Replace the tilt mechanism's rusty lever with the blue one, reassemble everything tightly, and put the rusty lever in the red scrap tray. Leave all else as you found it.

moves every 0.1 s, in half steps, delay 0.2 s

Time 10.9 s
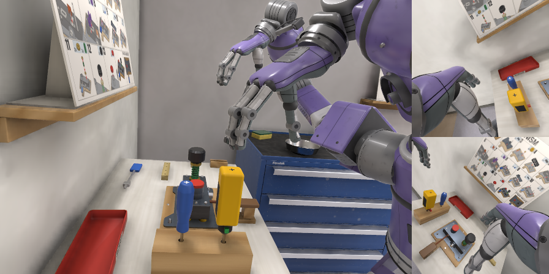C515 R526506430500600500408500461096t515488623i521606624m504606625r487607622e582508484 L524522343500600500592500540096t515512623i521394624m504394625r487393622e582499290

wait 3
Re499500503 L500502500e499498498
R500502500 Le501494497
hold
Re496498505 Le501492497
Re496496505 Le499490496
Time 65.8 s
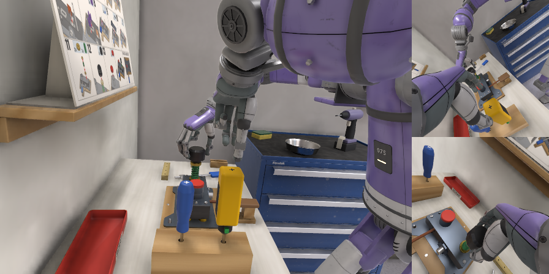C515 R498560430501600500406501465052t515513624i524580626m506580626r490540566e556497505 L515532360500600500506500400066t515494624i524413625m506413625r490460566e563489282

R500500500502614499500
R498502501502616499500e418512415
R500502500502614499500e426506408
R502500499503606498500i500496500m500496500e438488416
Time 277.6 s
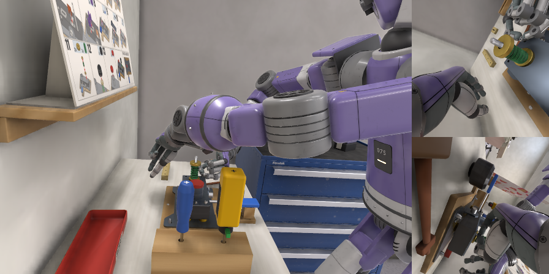C515 R502580435415518451550500413000t518536606i519555608m507544567r490542559e565511508 L467575424451587492517500401019t515471625i524436626m506436625r490460566e536516345

R500502500
R500504500
R500504500
R500504500
hold
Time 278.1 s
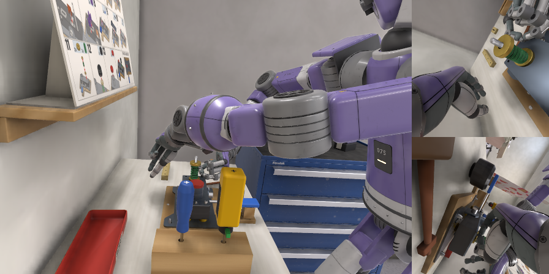C515 R502580435415518451550500413000t518536606i519555608m507544567r490542559e565511508 L467575424451587492517500401019t515471625i524436626m506436625r490460566e536516345

hold
hold
Rt501501500i500498499
Rt501500500i500499500
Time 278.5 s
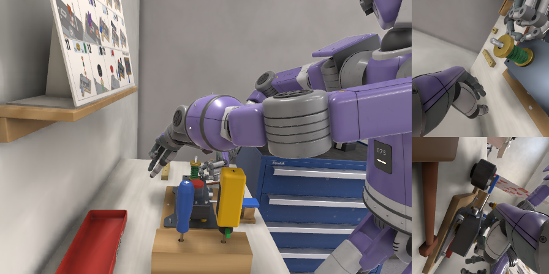C515 R502581435415518451550500413000t518536606i519555608m507544567r490542559e565511508 L467575424451587492517500401019t515471625i524436626m506436625r490460566e536516345

Rt500499500i500501500
Rt499498500i500502500
Rt500497500i500503500
Rt500497500i500503500
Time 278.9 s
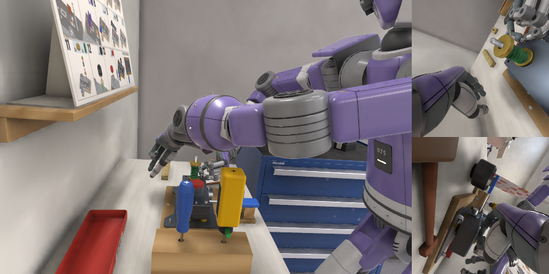C515 R502581435415518451550500413000t518535606i519556608m507544567r490542559e565511508 L467575424451587492517500401019t515471625i524436626m506436625r490460566e536516345

Rt500496500i499506500m500500503r500499503
Rt500498500m500500505r500499505
Rm500500505r500499505
Rm500500504r500499504
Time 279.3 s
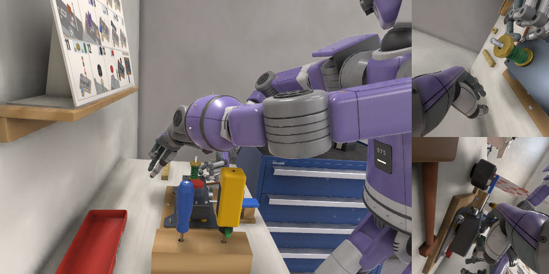C515 R502581435415518451550500413006t518531606i519561608m507543568r490541560e565511508 L467575424451587492517500401019t515471625i524436626m506436625r490460566e536516345

R500496500
R500490500
R500484500m500500501r500500501
R500480500
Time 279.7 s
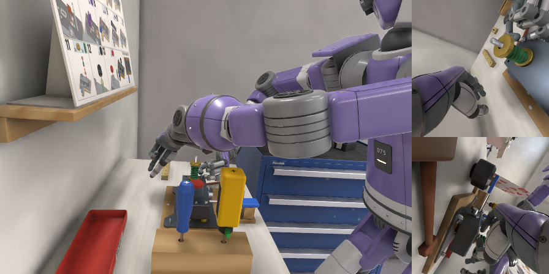C515 R502580435415518451550500413007t518531606i518563608m507543573r490540565e565511508 L467575424451587492517500401019t515471625i524436626m506436625r490460566e536516345

R500476500
R499474498
R499478498
hold
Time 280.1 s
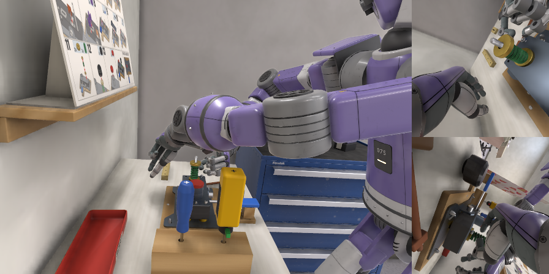C515 R502576435415518451550499413007t518531606i518563608m507543574r490540566e567509509 L467575424451587492517500401019t515471625i524436626m506436625r490460566e536516345

hold
hold
R502500506501506497500t500496500i499504500
R505498511503516493500
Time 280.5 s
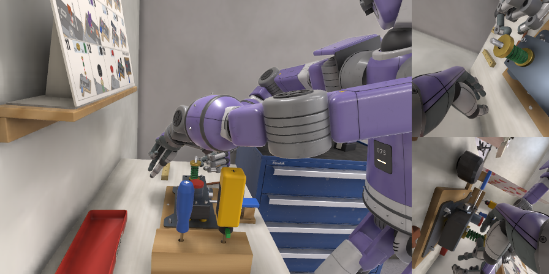C515 R501574435415518451550500413007t518531606i518563608m507543574r490540566e568507510 L467575424451587492517500401019t515471625i524436626m506436625r490460566e536516345

R509494518504530488500
R512492523505540482500
R515490526506544480500
R515492526506544480500
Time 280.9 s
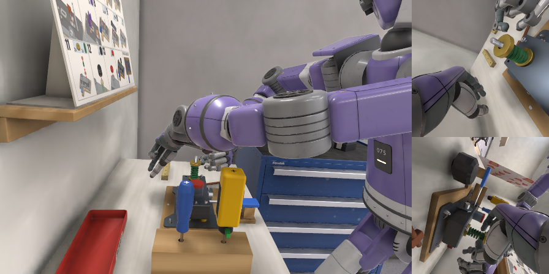C515 R502573438409524465536499407013t518527606i517567608m507543574r490540566e572506512 L467575424451587492517500401019t515471625i524436626m506436625r490460566e536516345

R514494525503544479500
R510496522500542474500
R508498519496542469500
R505498518492544465500
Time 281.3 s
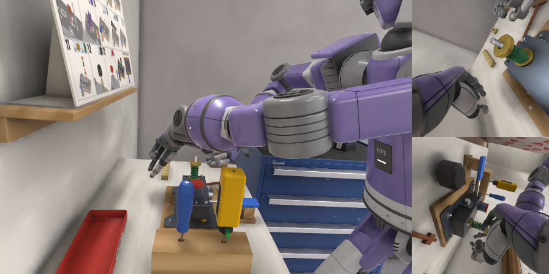C515 R505572445408539495505498400013t518527606i517567608m507543574r490540566e580502515 L467575424451587492517500401019t515471625i524436626m506436625r490460566e536516345

R504500517488544463500
R501500516485544459500
R501502516484544458500
R503504515484544458500
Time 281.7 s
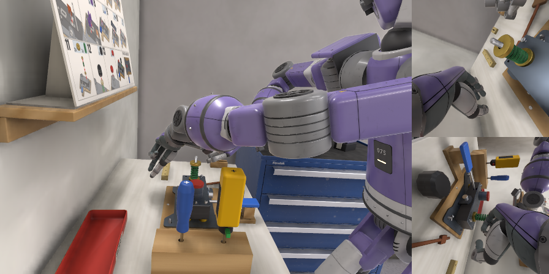C515 R507573449423562518473494404013t518527606i517567608m507543574r490540566e582500515 L467575424451587492517500401019t515471625i524436626m506436625r490460566e536516345

R503506512484544458500
R503508508482544462500
R502510506481546467500
R504512507478552476500
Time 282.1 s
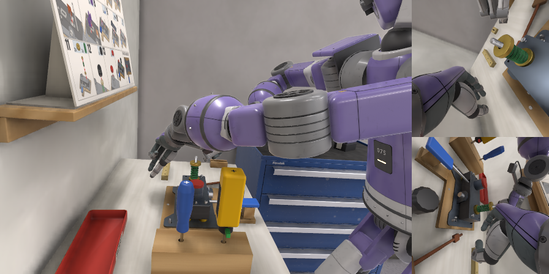C515 R508574452453583529443497418013t518527606i517567608m507543574r490540566e580500515 L467575424451587491517500401019t515471625i524436626m506436625r490460566e536516345

R505514504475554488500
R506514501475554490500
R503514501475554490500
R504516499476554492500
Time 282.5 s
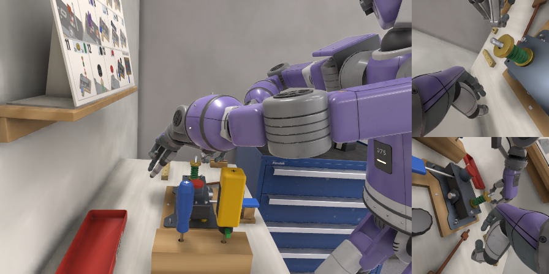C515 R510577453477593527417495445013t518527606i517567608m507543574r490540566e576501514 L467575424451587492517500401019t515471625i524436626m506436625r490460566e536516345

R506520498476556492500e471510488
R505518497475556490500
R501516497476556492500
R504518495474556493500
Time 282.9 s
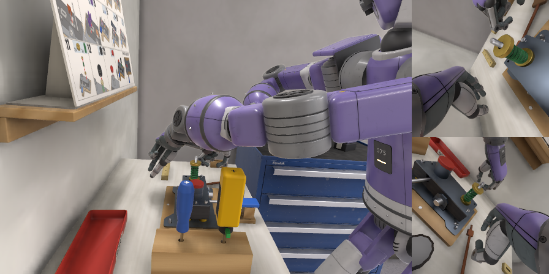C515 R512581453491598516402494482013t518527606i517567608m507543574r490540566e572504512 L468575424451587492517500401019t515471625i524436626m506436625r490460566e536516345

R502518492476554496500
R504520488481556500500
R502520484486560504500
R501520480488560508500
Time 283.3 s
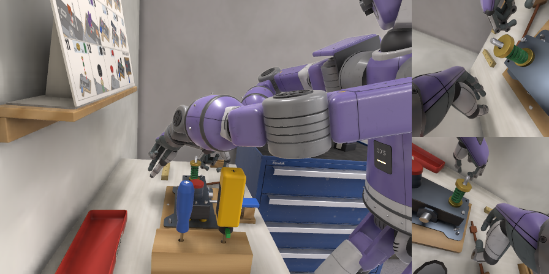C515 R512585451499600499403499523013t518527606i517567608m507543574r490540566e567507510 L467575424451587491517500401019t515471625i524436626m506436625r490460566e536517345

R497520478488560508500
R497520478488558508500e454540458
R497518481490552507500
R496512483493540504500
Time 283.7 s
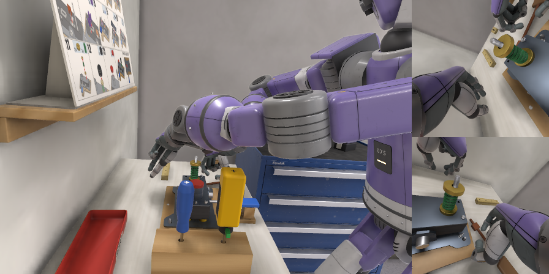C515 R512589446492599492422499562013t518527606i517567608m507543574r490540566e558515503 L467575424451587491517500401019t515471625i524436626m506436625r490460566e536517345

R493510485495528503500
R487510484
R485510484
R482510483
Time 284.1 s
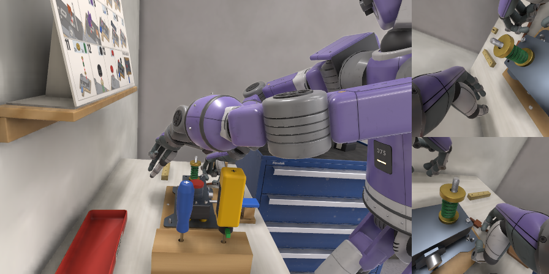C515 R511592443486599490441500580013t518527606i517567608m507543574r490540566e552521496 L467575424451587491517500401019t515471625i524436626m506436625r490460566e536517345

R484508487
hold
hold
hold
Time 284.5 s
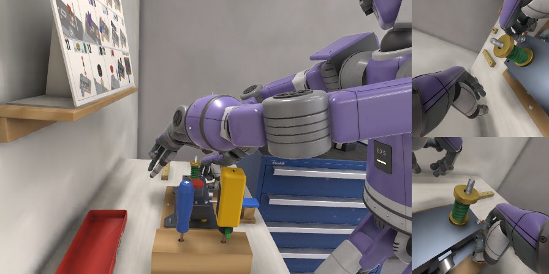C515 R507593440486599490440500580013t518527606i517567608m507543574r490540566e549524493 L467575424451587492517500401019t515471625i524436626m506436625r490460566e536517345

R502504499
R502510496
R501512497
R500512500
R501512502
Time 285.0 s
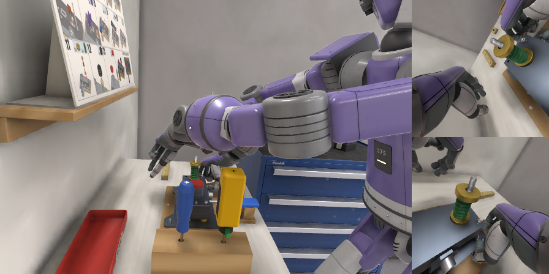C515 R508594440486599490440500580013t518527606i517567608m507543574r490540566e549524492 L467575424451587492517500401019t515471625i524436626m506436625r490460566e536517345

R502512499
hold
R500502500
hold
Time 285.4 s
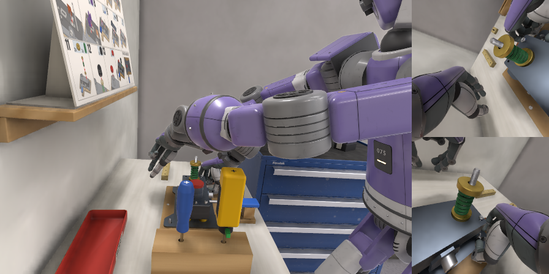C515 R508597439486599490440500580013t518527606i517567608m507543574r490540566e549526492 L467575424451587492517500401019t515471625i524436626m506436625r490460566e536517345

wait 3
R500502500
hold
R500504500
hold
Rt499500501
R500502500
hold
hold
Rt500505500i501495500
hold
Ri500495500
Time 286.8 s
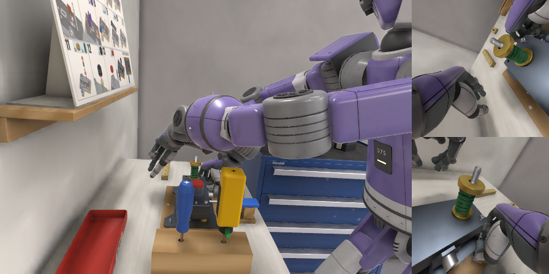C515 R508597439486599490440500580013t517528606i517567608m507543574r490540566e549526492 L467575424451587492517500401019t515471625i524436626m506436625r490460566e536517345

Ri500495500
Ri500495500
Rt500502500i501495500
Rt500499499i500499499r500500499
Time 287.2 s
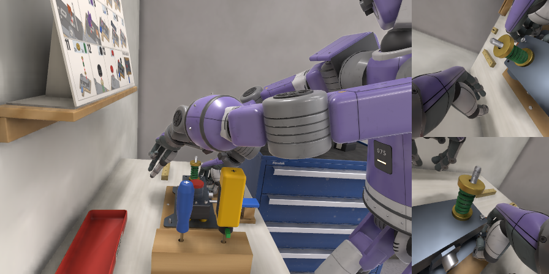C515 R508597439486599490440500580005t518532606i518561608m507543574r490540566e549526492 L467575424451587492517500401019t515471625i524436626m506436625r490460566e536517345

Rm500500498r500500498
Rt500500499m500500497r500500497
Rt500502500i500498500
Rm500500497r500501498
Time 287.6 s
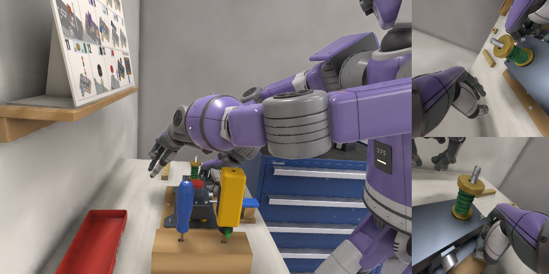C515 R508597439486599490440500580005t517531605i518559607m507543574r490540565e549526492 L467575424451587492517500401019t515471625i524436626m506436625r490460566e536517345

hold
hold
R498502501500504500500
R499500503500508500500
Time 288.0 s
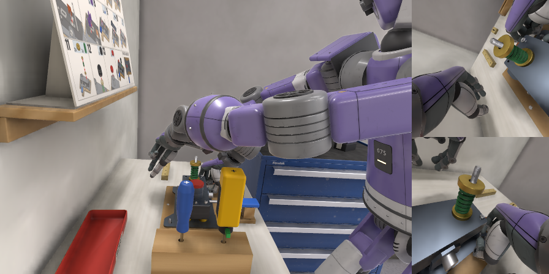C515 R508597439486599490440500580004t517532606i518559608m507543570r490541562e549526492 L468575424451587492517500401019t515471625i524436626m506436625r490460566e536517345

R498500504500510500500
R498500504500512500500
R498500504500512500500
R498502504500512500500
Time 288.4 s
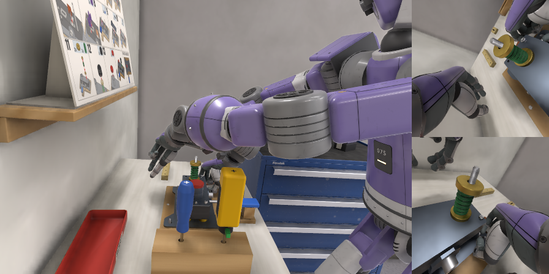C515 R508597440486599491444500583004t517533606i518559608m507543569r490541562e549526491 L467575424451587492517500401019t515471625i524436626m506436625r490460566e536517345

R498502504500512500500
R498500504500512500500
R498500504500512500500
R498502504500512500500
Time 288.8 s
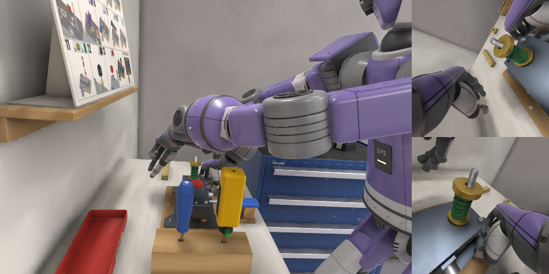C515 R507597441485599492451500587004t517533606i518559608m507543569r490541562e548527490 L467575424451587492517500401019t515471625i524436626m506436625r490460566e536517345

R499502503500512500500
R499500503500512500500
R499500503500510500500
hold
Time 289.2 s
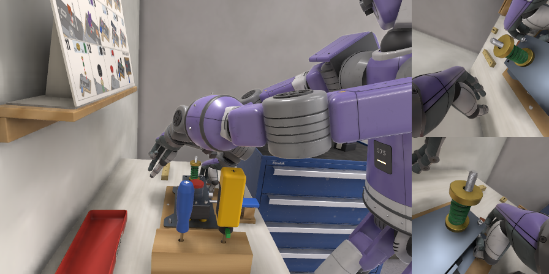C515 R507597441484599493459500591004t518533606i518559608m507543569r490541562e547528489 L467575424451587492517500401019t515471625i524436626m506436625r490460566e536517345

hold
Rr500500499
Ri500499500r500500499
Rt500499500i500501500r500500501
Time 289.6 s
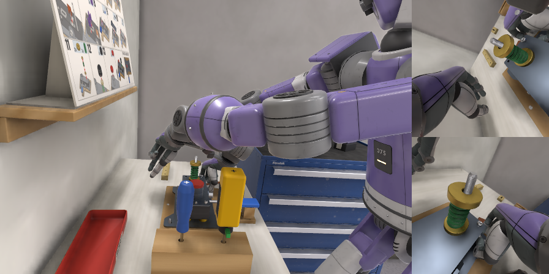C515 R507597442484599494463500593004t518533606i518559608m507543569r490541562e547529488 L467575424451587492517500401019t515471625i524436626m506436625r490460566e536517345

Rt500498500i500502500r500500501
Rt500497501i500503500
Rt500498500
Rt500499500i499503500m500500501r500500501
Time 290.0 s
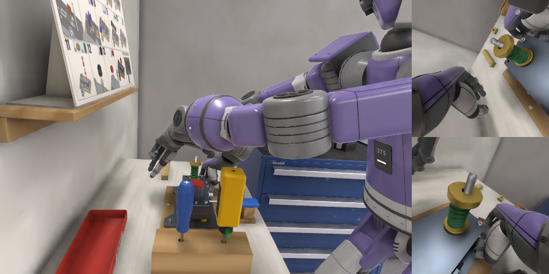C515 R507597442484599494463500593006t517531606i518560608m507543569r490541563e547529488 L467575424451587492517500401019t515471625i524436626m506436625r490460566e536517345

R500496500
R503490501t500501500m500500502
R503482501m500500503r500499502
R503480501500498500500
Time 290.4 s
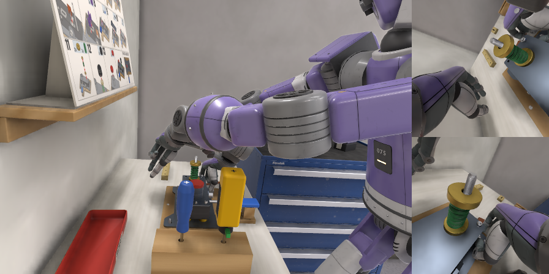C515 R507596442484599494463500593009t518530606i518563608m507543570r490541563e547529488 L467575424451587492517500401019t515471625i524436626m506436625r490460566e536517345

R501484502500490500500m500500502
R501492504500480500500r500500501e506480517
R500498507500464500500e514472529
R500498507500452500500m499500501
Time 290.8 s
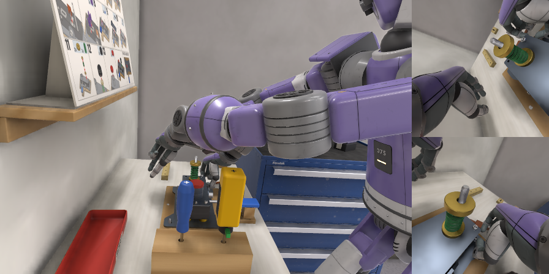C515 R507593442484599493459500591008t518531606i518564608m507543573r490540565e548527490 L467575424451587492517500401019t515471625i524436626m506436625r490460566e536517345

R501498509500444500500
R499498510500442500500
R497500509500440500500
R496500505497440499500
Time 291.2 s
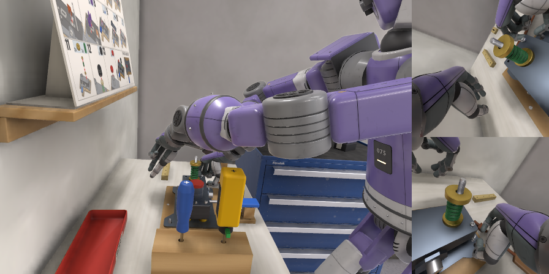C515 R507593444488599488430499571008t518531606i518564608m506543574r490540566e552521497 L467575424451587492517500401019t515471625i524436626m506436625r490460566e536517345

R495500503497440499500
R495500503500440500500
R494502502500438500500
R492502498498440501500e520472516
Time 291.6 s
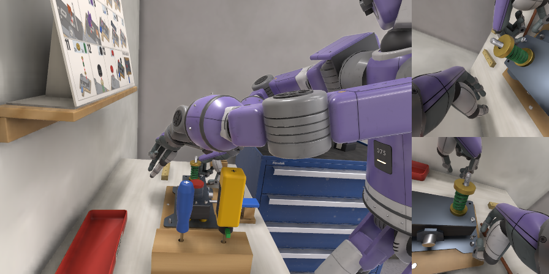C515 R507593444494599484406500535008t518531606i518564608m506543574r490540566e561514505 L467575424451587492517500401019t515471625i524436626m506436625r490460566e536517345

R491502497498446501500
R492502495500450500500
R495502496499462498500
R496500498499476498500
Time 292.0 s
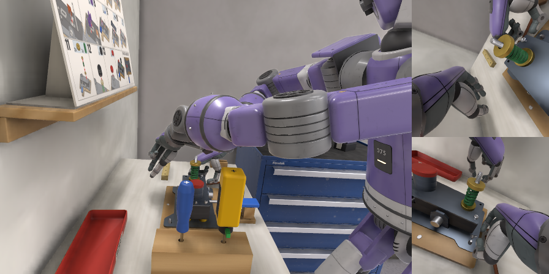C515 R505593444501599483400500494008t518531606i518564608m506543574r490540566e565509509 L467575424451587492517500401019t515471625i524436626m506436625r490460566e536516345

R497500499
hold
hold
hold
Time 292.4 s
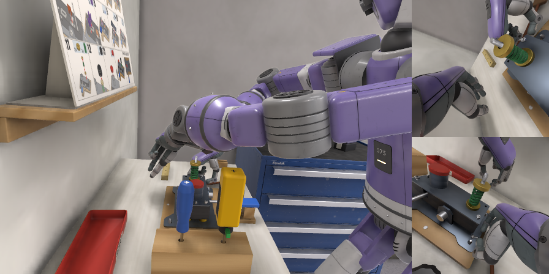C515 R505593444504598483402501479008t518531606i518564608m506543574r490540566e566508509 L467575424451587492517500401019t515471625i524436626m506436625r490460566e536517345

R499506498496498501500
R498510497493498500500
R499514498493500500500
R499512498494500499500
R499508498
